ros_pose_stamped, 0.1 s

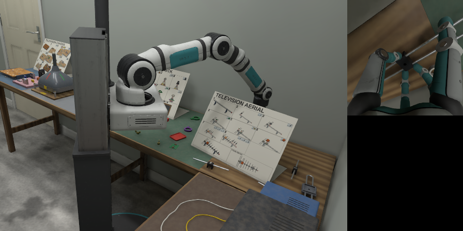R 713 188 29, 0 0 -100, 74 67 0, 39, tips 0 -26 146, 98 -32 141, 17 23 146, -16 23 146, -98 -32 141. Base. Camera -28 -948 676, 23 89 -40, 97 -22 7
pose: {position: {x: 0.7134, y: 0.1881, z: 0.0290}, orientation: {x: 0.403, y: 0.915, z: 0.001, w: 0.000}}
gripper: {position: 0.0391}
thumb: {thumb_x: 0.0000, thumb_y: -0.0260, thumb_z: 0.1464}
index: {index_x: 0.0983, index_y: -0.0320, index_z: 0.1407}
middle: {middle_x: 0.0169, middle_y: 0.0230, middle_z: 0.1463}
ring: {ring_x: -0.0164, ring_y: 0.0229, ring_z: 0.1461}
little: {little_x: -0.0979, little_y: -0.0318, little_z: 0.1408}
base: {forward: 0.0000, left: 0.0000, turn_left: 0.000}

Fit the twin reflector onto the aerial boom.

pose: {position: {x: 0.7136, y: 0.1879, z: 0.0506}, orientation: {x: 0.407, y: 0.913, z: 0.000, w: 0.000}}
gripper: {position: 0.0242}
thumb: {thumb_x: 0.0000, thumb_y: -0.0094, thumb_z: 0.1385}
index: {index_x: 0.0943, index_y: -0.0304, index_z: 0.1430}
middle: {middle_x: 0.0080, middle_y: 0.0105, middle_z: 0.1396}
ring: {ring_x: -0.0079, ring_y: 0.0113, ring_z: 0.1396}
little: {little_x: -0.0932, little_y: -0.0302, little_z: 0.1439}
base: {forward: 0.0001, left: 0.0000, turn_left: 0.000}
